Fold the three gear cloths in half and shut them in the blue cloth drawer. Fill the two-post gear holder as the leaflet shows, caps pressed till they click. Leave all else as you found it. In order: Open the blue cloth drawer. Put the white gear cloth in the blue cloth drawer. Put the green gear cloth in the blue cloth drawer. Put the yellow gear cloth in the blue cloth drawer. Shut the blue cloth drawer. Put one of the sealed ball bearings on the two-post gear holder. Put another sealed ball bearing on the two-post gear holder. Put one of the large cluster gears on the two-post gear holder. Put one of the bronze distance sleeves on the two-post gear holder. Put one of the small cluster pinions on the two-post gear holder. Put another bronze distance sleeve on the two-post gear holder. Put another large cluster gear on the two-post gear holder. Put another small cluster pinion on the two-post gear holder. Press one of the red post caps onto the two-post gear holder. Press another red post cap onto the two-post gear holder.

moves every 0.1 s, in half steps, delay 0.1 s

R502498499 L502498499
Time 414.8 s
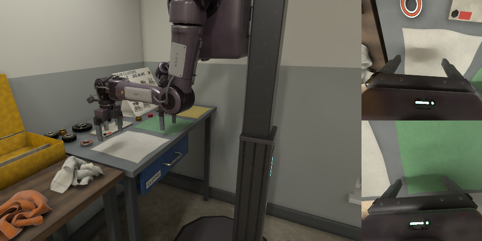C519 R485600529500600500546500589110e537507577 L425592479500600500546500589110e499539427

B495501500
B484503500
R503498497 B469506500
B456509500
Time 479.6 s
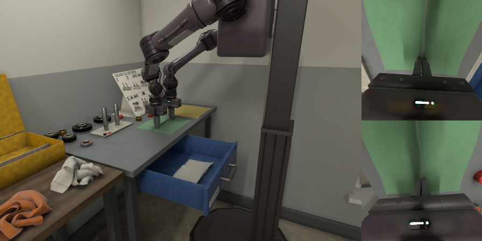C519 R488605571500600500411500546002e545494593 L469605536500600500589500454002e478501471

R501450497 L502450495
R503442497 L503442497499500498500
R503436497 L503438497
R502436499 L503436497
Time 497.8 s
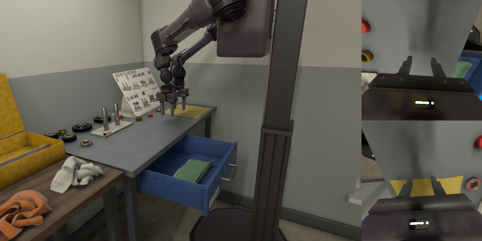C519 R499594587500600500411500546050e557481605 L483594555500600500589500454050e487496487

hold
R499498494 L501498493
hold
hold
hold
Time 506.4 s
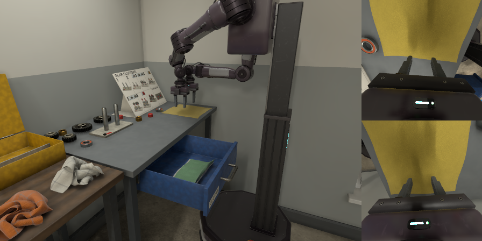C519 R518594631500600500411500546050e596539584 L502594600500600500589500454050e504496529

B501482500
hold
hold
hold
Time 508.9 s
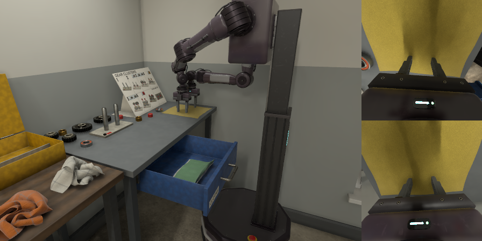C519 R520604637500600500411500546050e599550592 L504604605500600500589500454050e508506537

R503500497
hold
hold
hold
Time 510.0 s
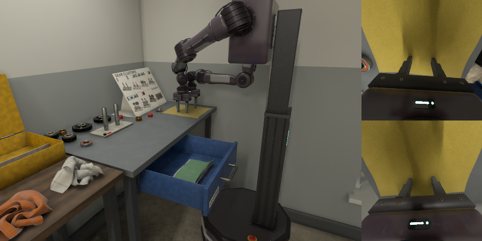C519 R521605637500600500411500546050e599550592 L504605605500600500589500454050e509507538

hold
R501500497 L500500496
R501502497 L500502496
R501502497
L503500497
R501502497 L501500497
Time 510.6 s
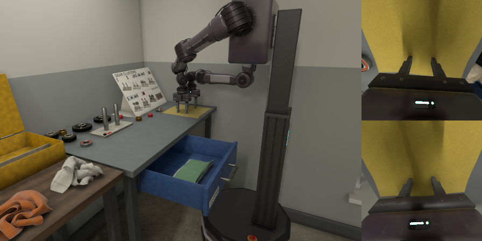C519 R521606637500600500411500546050e600550592 L504606605500600500589500454050e509507537

L501502497
R501504497
hold
hold
R501504497500500500490 L501502497500500500490
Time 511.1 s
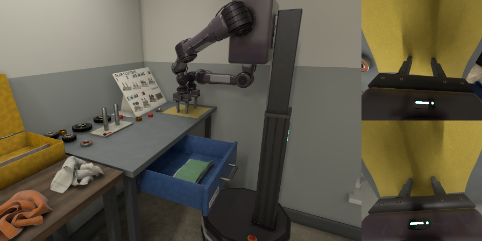C519 R521606637500600500411500546050e599550592 L504606605500600500589500454050e509507538

R501504497500500500490 L501502497500500500490
R501504497500500500490 L501502497500500500490
hold
hold
R501502497
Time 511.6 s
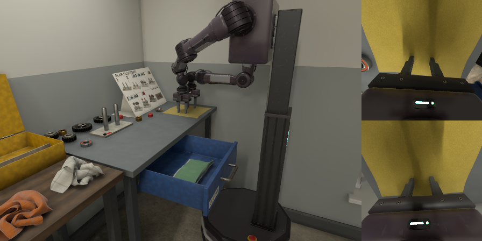C519 R521606637500600500411500546041e599550592 L504606605500600500589500454041e509507538

hold
R501504497
R501504497500500500494 L503502497500500500495
hold
hold
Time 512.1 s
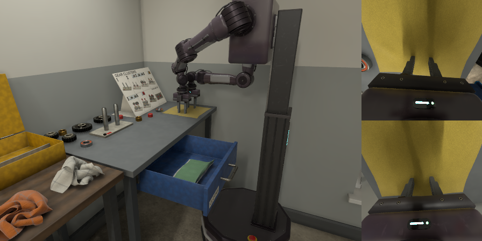C519 R521606637500600500411500546041e599550592 L504606605500600500589500454036e509507538

hold
hold
R501502497
R501502497500500500492 L501502497500500500491
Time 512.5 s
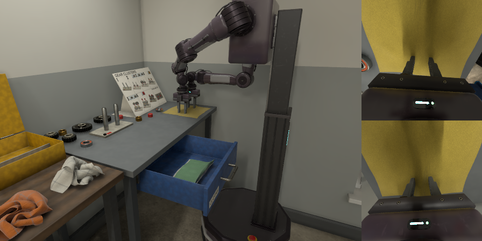C519 R521606637500600500411500546035e599550592 L504606605500600500589500454036e509507538

R501504497
hold
hold
hold
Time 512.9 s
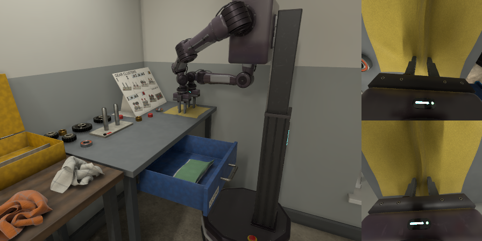C519 R520606637500600500411500546028e599550592 L504606605500600500589500454027e510507538

hold
R501504497500500500493 L503502497502500499493
hold
L501502497500500500500
R504502498500500500490
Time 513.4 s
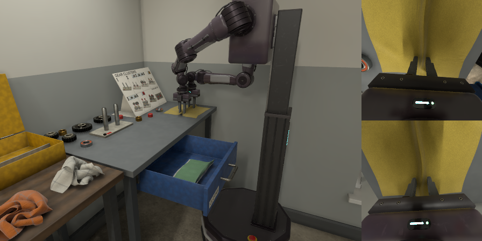C519 R520606637500600500411500546022e599550592 L504606605500600501589500454021e509507537

L501504497500500500493
R501504497
R501504497500500500503 L502502495
hold
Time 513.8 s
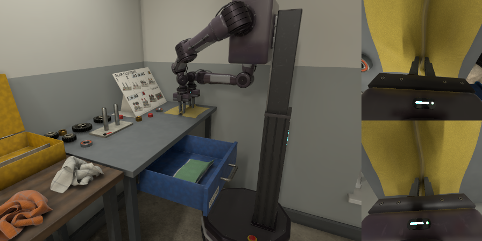C519 R521606637500600500411500546012e599550592 L504606605500600500589500454014e509507538

R501504497500500500494 L500502496500500500493
R501504497500500500494 L500504496500500500493
R501504497500498500493 L500504496500500500495
R501504497500498500493
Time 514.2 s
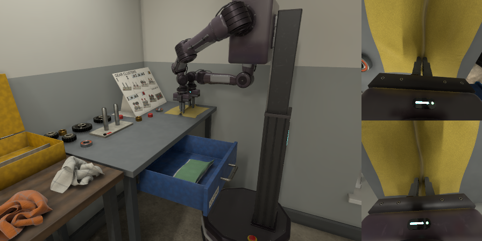C519 R520606637500600500411500546015e599550592 L504606605500600500589500454004e509507538

R502504499500500500494
R502506499500502500495
hold
R503504497
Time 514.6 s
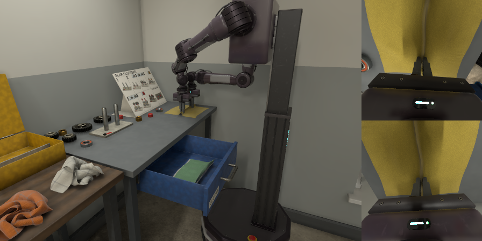C519 R520606637499600500411500546005e599550592 L504606605500600500589500454004e509507538

hold
hold
R501506497
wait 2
R501502497 L501500497
R501492497e497486503 L501490497e503488503
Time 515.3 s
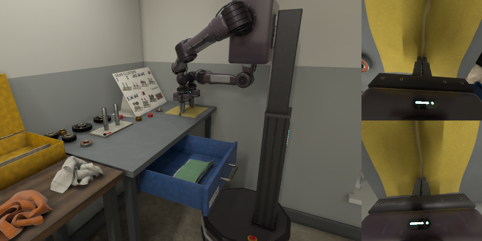C519 R521606637500600500411500546002e599550592 L504606605500600500589500454002e509507538

R501476497e497470503 L500474496e503472503
R501458497e497458503 L502456495e503460501
R503446497e496456502 L504446494e500454500
R503444497e494456502 L502446495e499452503
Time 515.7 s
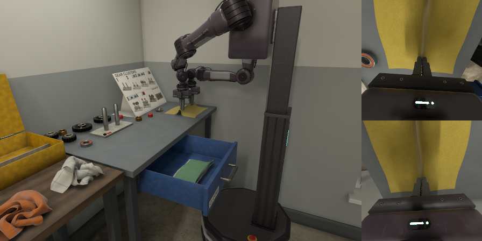C519 R520599637500600500411500546002e600545592 L504599605500600500589500454002e509502537

R501454497e493458505 L501454497e504456505
R500458500e493458505 L501456497e504458505
R502460499e495458504 L501458497e504460505
R501456497e495458504 L500458496e504460505
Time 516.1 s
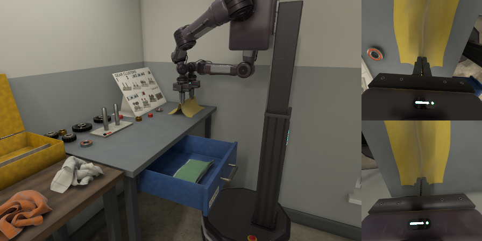C519 R521589637500600500411500546002e599535592 L504588605500600500589500454002e508492537

R501458497e495458504 L502460495e506460504
R501458497e496458506 L502460495e506460504
R501460497e496458506 L501460497e507458506
R501466497e496458506 L501464497e509460507
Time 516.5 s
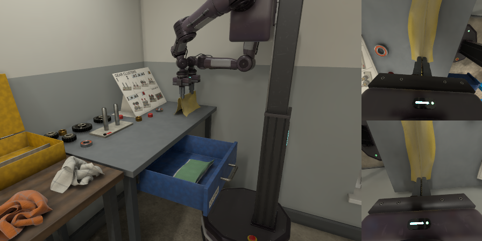C519 R521580637500600500411500546002e599526592 L504580605500600500589500454002e508483537

R502478499e496468506 L501478497e510472509
hold
hold
hold
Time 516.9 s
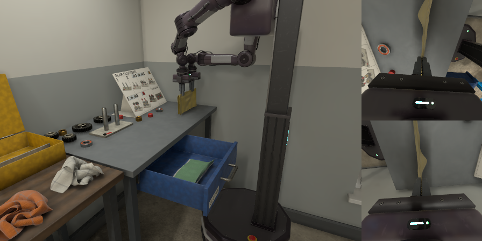C519 R521576637500600500411500546002e600519592 L504576605500600500589500454002e509477538

R500498496
hold
hold
B500501500
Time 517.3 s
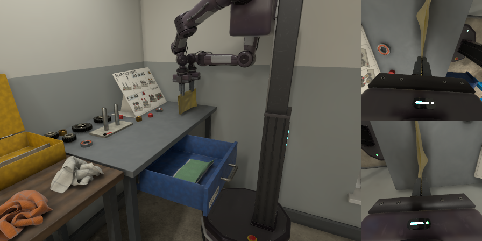C519 R521577637500600500411500546002e600520592 L504576605500600500589500454002e509477538

B500507500
B499517500
L499496492 B499528500
B498537500
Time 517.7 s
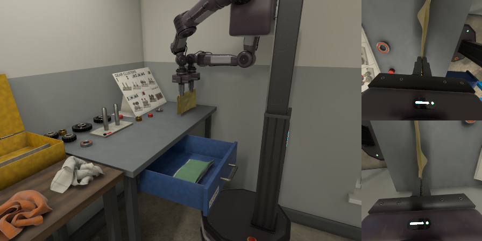C519 R519577634499600499411500546002e598520589 L503576602500600500589500454002e508477534

B498546500
B498553500
B498558500
B497562500
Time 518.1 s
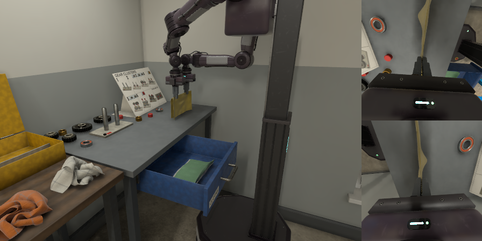C519 R510576613500600500411500546002e590520572 L493576582500600500589500454002e499477516

B497564499
B497564499
B497563500
B497560501
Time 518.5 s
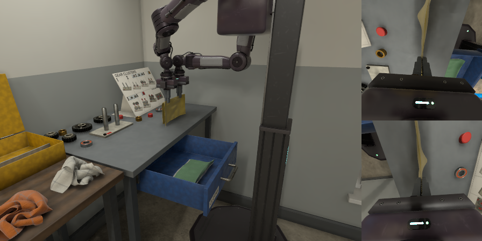C519 R498576588500600500411500546002e579520546 L481576556500600500589500454002e488477491

B498555500
B498549500
B499542500
B499533500
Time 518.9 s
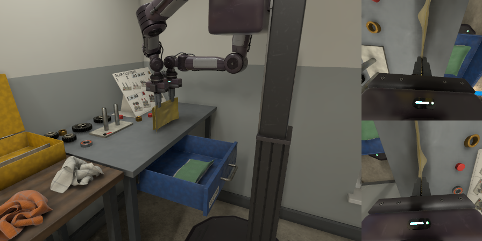C519 R488576566500600500411500546002e568520524 L471576534500600500589500454002e478477469

B499523500
B499512500
hold
hold
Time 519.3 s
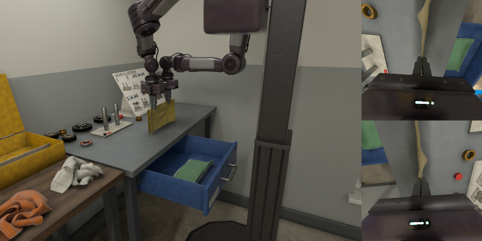C519 R484576558500600500411500546002e563520514 L467576526500600501589500454002e473477459

hold
hold
hold
hold
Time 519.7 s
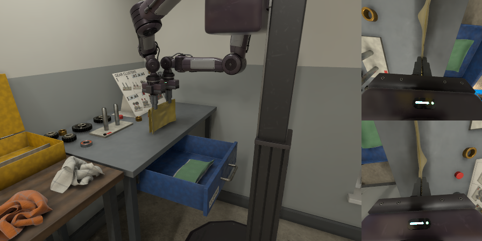C519 R485577559500600500411500546002e564520514 L468576528500600500589500454002e473477459

hold
hold
hold
hold
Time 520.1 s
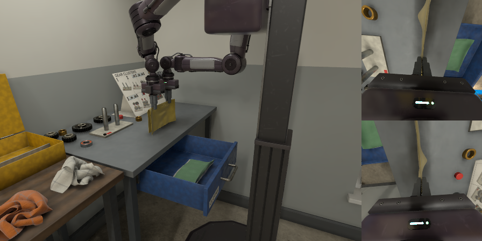C519 R485576559500600500411500546002e564520514 L468576527500600500589500454002e473477459

L500498496
R501496493 L500498491
R504496485 L504498485
R509496476 L511496476
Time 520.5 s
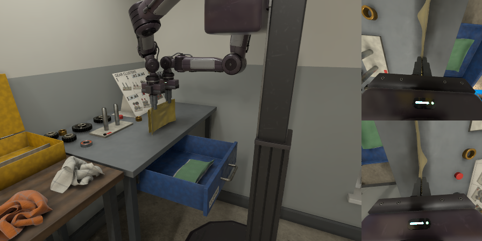C519 R485576558500600500411500546002e564520514 L468576527500600500589500454002e473477459

R516496467 L515494465
R519496459 L518494457
R522496451 L522496451
R523496448 L524496446
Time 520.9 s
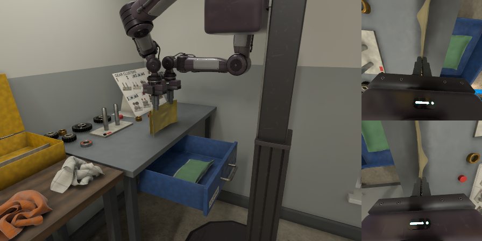C519 R488576551499600500411499546002e568520510 L471575519500600500589500454002e467478451

R523494448 L524496446
R523494448 L523496447
R523496447 L523496447
R523496447 L523496448
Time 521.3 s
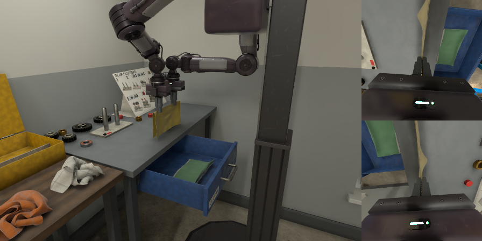C519 R493575539500600500411499546002e576520506 L476575508500600501589500454002e461481441

R523496448 L523496447
R523496448 L524496446
R523496448 L523496448
R523496448 L523496448
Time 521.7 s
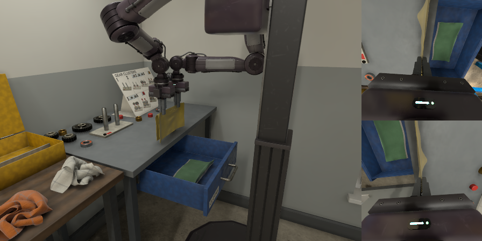C519 R498574528500600500411500546002e585519505 L481574496500600500589500454002e458482431

R523494448 L523496448e488494466
R523494448 L523496447e484484472
R523496448 L523496448e484482474
R523496448 L523496448e489490470
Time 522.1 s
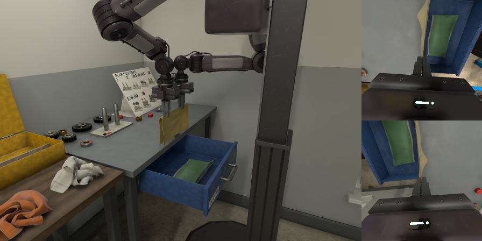C519 R503573517500600500411500546002e592517506 L486573485500600501589500454002e455481423

R524496450 L523496448e494496466
R522498451 L523498448
R520502454 L521502454
R516512462 L518512462
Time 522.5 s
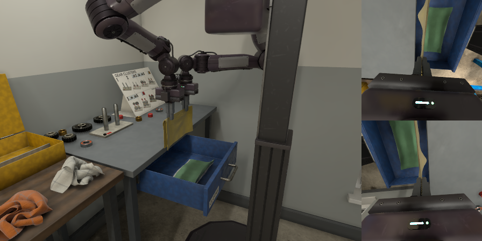C519 R507573506500600500411500546002e598515510 L491573474500600501589500454002e453480416

R511524476 L510524474
R505536487 L504536485
R502546495 L501546493e514524492
R500552500500498500500 L499552498e516528497
